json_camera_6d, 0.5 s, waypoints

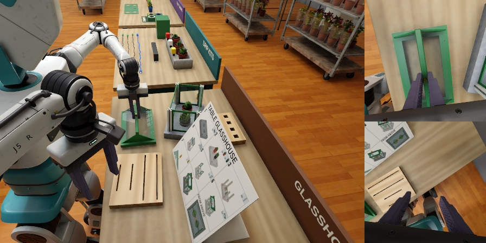R -197 145 534, -3 76 65, -55 54 -64, 72. L -221 -28 1057, -3 75 66, 98 -9 16, 13. Base. Camera 768, 3 -75 -66
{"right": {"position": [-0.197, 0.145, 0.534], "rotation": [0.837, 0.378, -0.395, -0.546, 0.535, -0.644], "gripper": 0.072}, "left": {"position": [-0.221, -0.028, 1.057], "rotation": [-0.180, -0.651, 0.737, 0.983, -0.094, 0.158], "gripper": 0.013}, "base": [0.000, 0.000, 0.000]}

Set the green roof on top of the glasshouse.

{"right": {"position": [-0.198, 0.145, 0.534], "rotation": [0.837, 0.378, -0.395, -0.546, 0.536, -0.644], "gripper": 0.072}, "left": {"position": [-0.175, -0.143, 0.969], "rotation": [-0.057, -0.659, 0.750, 0.998, -0.014, 0.064], "gripper": 0.000}, "base": [0.000, 0.000, 0.000]}
